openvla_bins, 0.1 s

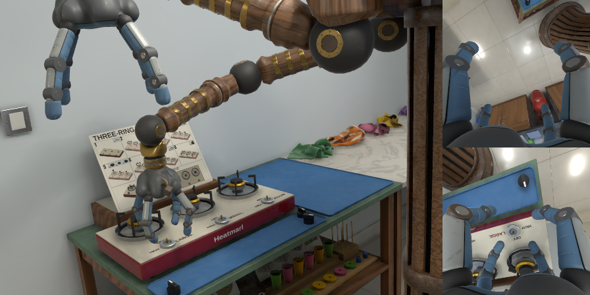R -159 225 1243, 10 96 25, -92 -1 40, 106, tips 0 -69 179, 58 0 179, 0 57 179, -56 0 179. L -183 -85 718, 10 96 25, 51 -27 82, 195, tips 0 110 179, 110 0 179, 0 -110 179, -110 0 179. Base. Camera 661, -10 -96 -25

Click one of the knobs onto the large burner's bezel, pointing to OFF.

129 131 125 128 125 127 111 128 131 128 125 128 128 128 125 128 131 128 128 128 128 128 128 128 128 255 128 128 128 128 128 128 128 128 128 128 128 128 128 128 128
